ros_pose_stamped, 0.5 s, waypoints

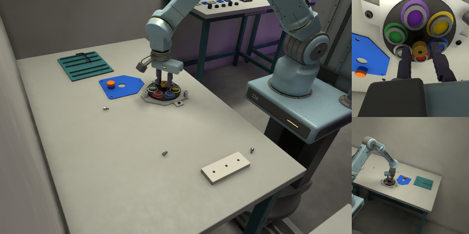R 517 -213 51, 0 2 -100, -51 86 1, 31. Base. Camera 924 502 543, -44 -65 -62, -85 52 6
pose: {position: {x: 0.5172, y: -0.2129, z: 0.0513}, orientation: {x: -0.265, y: 0.964, z: 0.008, w: 0.003}}
gripper: {position: 0.0309}
base: {forward: 0.0000, left: 0.0000, turn_left: 0.000}

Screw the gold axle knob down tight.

pose: {position: {x: 0.5239, y: -0.1983, z: 0.0513}, orientation: {x: -0.740, y: 0.673, z: 0.009, w: -0.003}}
base: {forward: 0.0000, left: -0.0003, turn_left: 0.000}
